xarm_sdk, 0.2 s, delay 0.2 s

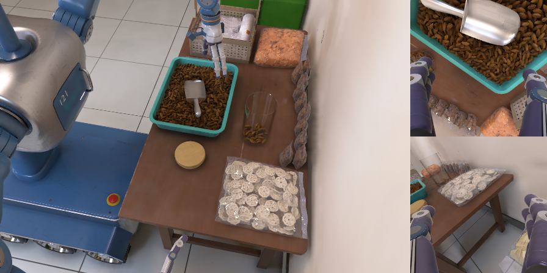R 586 -320 506, 59 77 -23, 73 -63 -26, 126, tips 0 -75 146, 12 74 147, -12 74 147. L 495 335 578, 7 -12 -99, -53 84 -14, 126, tips 0 75 145, 12 -75 147, -12 -74 147. Camera 645 -551 1344, -12 59 -80, 98 20 0
right.set_servo_cartesian([585.6, -320.2, 505.7, -131.7, -69.6, 2.4])
right.set_gripper_position(850)
right.move_thumb(0.0, -74.9, 145.6)
right.move_index(11.5, 73.6, 146.7)
right.move_middle(-11.5, 73.6, 146.7)
left.set_servo_cartesian([495.1, 334.8, 578.0, -171.9, -0.1, -147.8])
left.set_gripper_position(850)
left.move_thumb(0.0, 75.3, 145.3)
left.move_index(11.5, -74.5, 147.0)
left.move_middle(-11.5, -73.9, 146.8)

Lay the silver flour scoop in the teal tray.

finish()
